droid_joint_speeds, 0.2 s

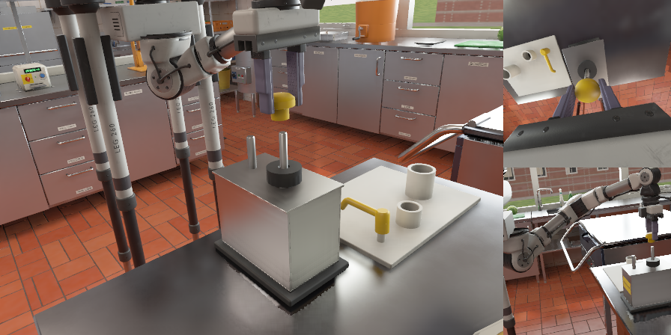R joints -38 113 77 81 69 106 128, 774 -58 1202, 1 1 -100, 7 -100 -1, 43. Torso joints 687. Camera 1186 -376 1330, -77 49 -40, 56 83 -7

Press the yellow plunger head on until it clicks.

[-0.01, -0.04, 0.02, 0.07, 0.03, -0.06, -0.04, 0.70, 0.000]
